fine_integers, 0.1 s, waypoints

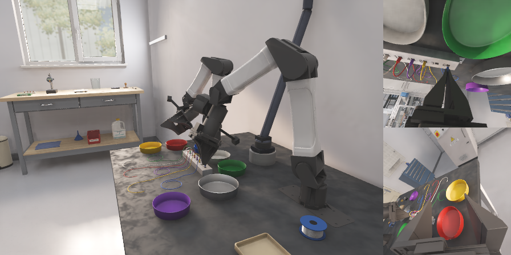R 288 -354 112, 82 49 -31, 31 -82 -48, 75. L 249 12 43, 51 1 -86, 0 100 1, 4. Camera 568 732 372, -34 -91 -25, -93 36 -2
28755,-35445,11176,-21472,-197,-13473,7500,24948,1230,4293,60,26120,144,382

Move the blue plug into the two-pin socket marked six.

28756,-35440,11173,-21472,-197,-13471,7500,24953,1239,4079,33,26108,68,0
